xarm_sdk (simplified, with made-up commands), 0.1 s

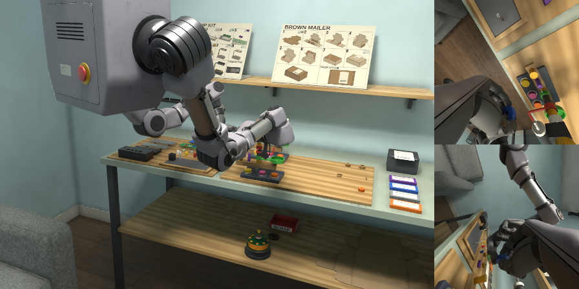R 586 40 947, 48 60 -64, -40 80 45, 5, tips 15 36 124, 21 55 126, 5 57 125, -12 43 56, -28 40 51. L 596 56 943, 34 -88 -33, 44 -16 88, 28, tips 15 -25 125, 22 -67 125, 5 -69 125, -11 -40 66, -27 -38 60. Base. Camera -492 -821 1377, 70 65 -30, 68 -73 2
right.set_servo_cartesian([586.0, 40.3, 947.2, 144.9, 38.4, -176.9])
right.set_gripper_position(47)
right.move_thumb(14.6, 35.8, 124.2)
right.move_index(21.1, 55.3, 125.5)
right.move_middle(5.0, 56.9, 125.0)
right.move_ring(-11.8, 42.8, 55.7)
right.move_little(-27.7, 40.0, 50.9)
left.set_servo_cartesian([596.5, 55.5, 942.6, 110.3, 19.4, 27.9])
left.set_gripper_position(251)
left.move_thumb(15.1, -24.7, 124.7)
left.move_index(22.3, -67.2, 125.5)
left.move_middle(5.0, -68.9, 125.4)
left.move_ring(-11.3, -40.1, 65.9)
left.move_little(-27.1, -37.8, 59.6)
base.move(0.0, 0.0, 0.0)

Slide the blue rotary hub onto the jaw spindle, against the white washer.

right.set_servo_cartesian([586.0, 40.4, 947.2, 144.9, 38.4, -176.9])
right.set_gripper_position(0)
right.move_thumb(16.4, 50.5, 118.9)
right.move_index(20.2, 46.6, 122.2)
right.move_middle(5.0, 50.2, 121.6)
right.move_ring(-11.6, 42.4, 56.0)
right.move_little(-27.4, 39.7, 51.2)
left.set_servo_cartesian([596.6, 55.4, 942.8, 110.3, 19.4, 27.9])
left.set_gripper_position(101)
left.move_thumb(15.6, -35.9, 122.2)
left.move_index(22.3, -63.9, 124.4)
left.move_middle(5.0, -62.2, 123.9)
left.move_ring(-11.3, -40.1, 63.9)
left.move_little(-27.1, -37.8, 57.6)
base.move(0.2, -0.1, 0.0)
